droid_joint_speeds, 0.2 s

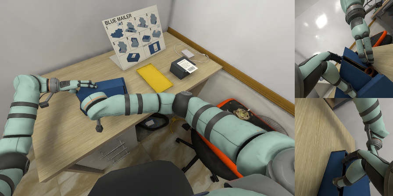R joints 67 8 -66 92 46 -87 43, 461 146 84, 40 -19 -90, 42 91 -1, 52, tips 13 7 104, 18 71 105, 4 72 106. L joints 39 30 -1 74 126 -103 -41, 540 181 107, 7 -50 -86, -10 86 -51, 81, tips 8 13 100, 16 -94 102, 3 -90 105. Torso joints 221. Base. Head -12 47. Camera 147 -15 572, 55 -14 -82, -20 -98 3

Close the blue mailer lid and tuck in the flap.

[0.00, 0.01, 0.00, 0.02, 0.00, 0.00, 0.00, 0.32, 0.000, 0.000, 0.000, -0.002, 0.005, 0.000, 0.000, 0.000, 0.000, 0.05, 0.07, -0.21, 0.21, -0.39, 0.09, 0.26, 0.00, 0.000, 0.000, 0.000, -0.001, 0.007, -0.002, 0.000, 0.000, 0.000, 0.000, 0.000, 0.000, 0.00, 0.00, 0.00]
